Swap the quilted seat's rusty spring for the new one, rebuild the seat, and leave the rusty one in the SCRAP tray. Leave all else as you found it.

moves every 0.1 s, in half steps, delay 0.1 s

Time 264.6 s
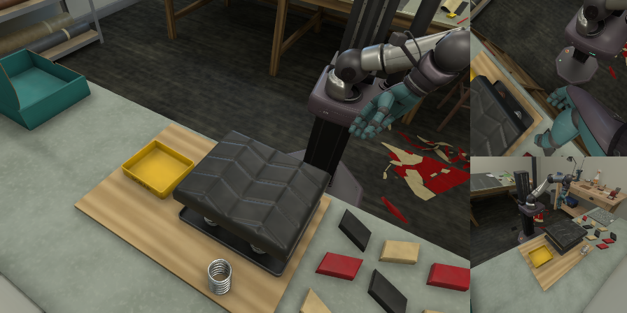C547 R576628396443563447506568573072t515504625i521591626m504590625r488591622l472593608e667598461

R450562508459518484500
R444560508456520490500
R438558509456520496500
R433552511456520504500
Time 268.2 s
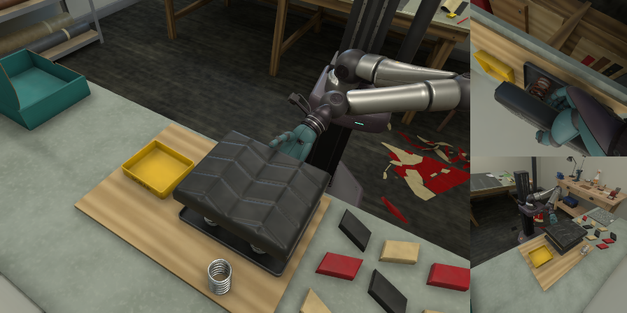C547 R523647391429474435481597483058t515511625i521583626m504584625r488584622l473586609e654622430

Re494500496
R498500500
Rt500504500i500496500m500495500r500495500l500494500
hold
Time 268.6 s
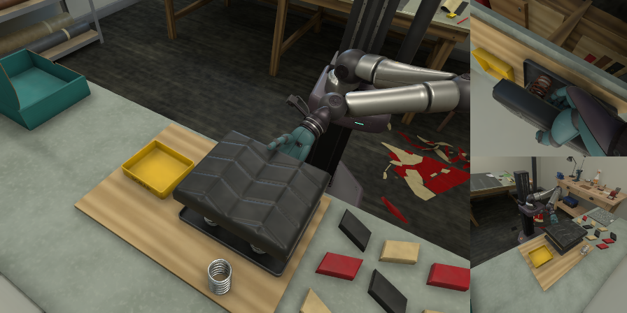C547 R523647389429474435481597483056t515511625i521582626m504582625r488583622l473584609e654622430

Rt500504500i500496500m500495500r500495500l500495500
Rt500504500i500495500m500501500r500496500l500497500
Rt500504500i500500499m500501500
Rt500503499i500498499m500498499r500499500l500497500
Rt501516497i500490499m500494499r500497499
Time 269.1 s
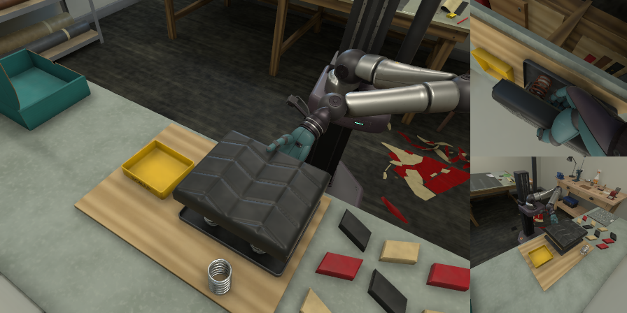C547 R523647389429474435481597483049t515516624i521580625m504580625r488578622l472577609e654622430

Rt502531492i500482497m500490498r500495499
Rt503541486i499476495m500487497r500493499
Rt503539487i499478495m500489498
Rt503537488m500488498l500497500
R498498502498500500500t503532491i500481497m500489498r501495499
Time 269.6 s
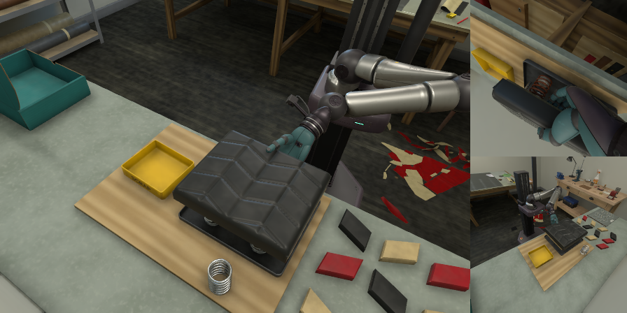C547 R523647389429475434481597483045t515518624i521578625m504579625r487578621l472576609e653622430

Rt500506500i500498500m500499500r500499500l500499500
R498496502t501520496i500491499m500496499r500498500
R500494502t503535490i500483497m501491498r500496500
R500492502t505546482i499476495m501487497r500494499l500499500
R500490502i499475494l500498500
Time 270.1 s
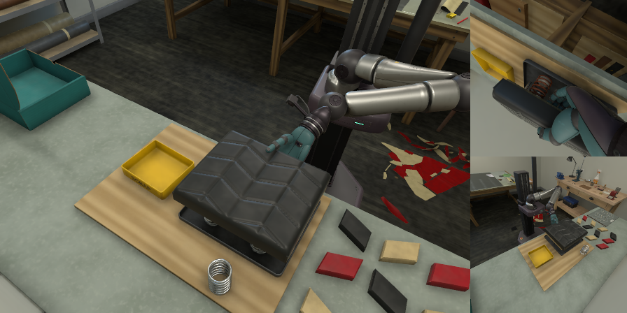C547 R522647389429475434481597483045t516519625i521579625m504579625r487579622l472575609e653621430

R498484502t504544482m500486497
R498478502r501493499
R498472504
R498466504i500474494
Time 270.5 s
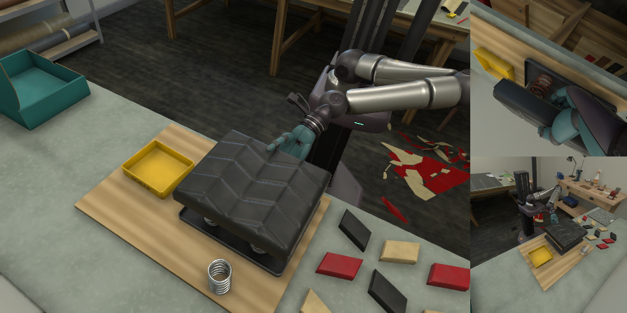C547 R522645389429476434481597484045t515520624i521580625m504580625r487579622l472576609e653618431

R500462504
R500460502e502480510
R500464502r500493499e502486508
R498470502l500497500
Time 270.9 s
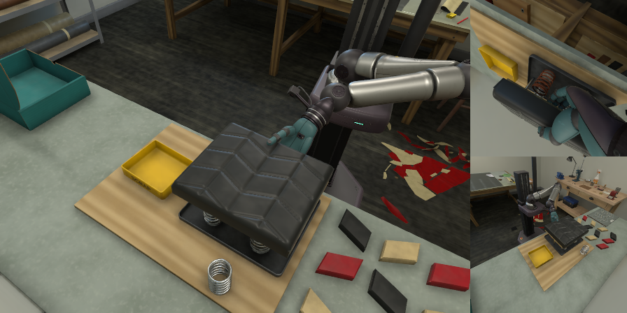C547 R523639390429476434482597484045t515520624i521580625m504580625r488579622l472576609e653612433

hold
hold
hold
hold
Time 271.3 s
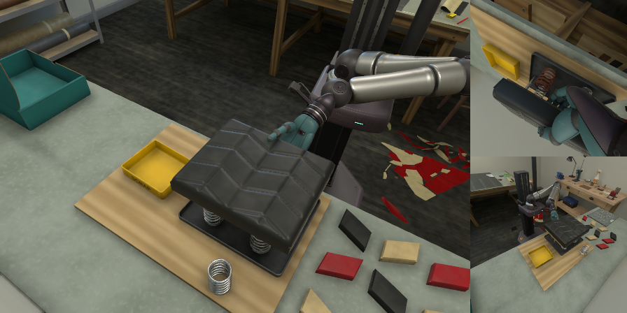C547 R522637390429476434482597484045t515520624i521580625m504580625r487579622l472576609e653611434

hold
hold
hold
Rl501497500
Rm500485496
hold
R500494502l500496500
hold
hold
Rl500497500
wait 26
Rm501485497
hold
hold
hold
hold
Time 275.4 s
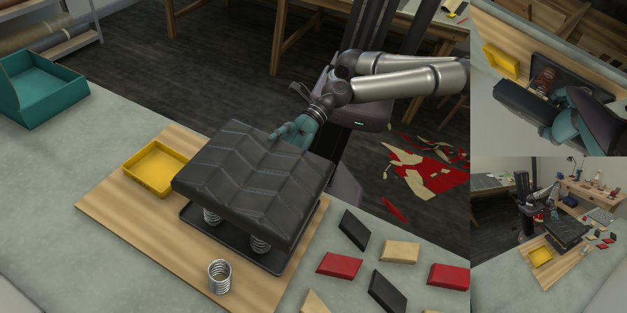C547 R522637389429476434482597484045t515520624i521580625m505580625r487580622l473576609e653611434

R481492515
R459488528
R428484551i499473494e436500453
R407482566e410492444
R396482580e388488443
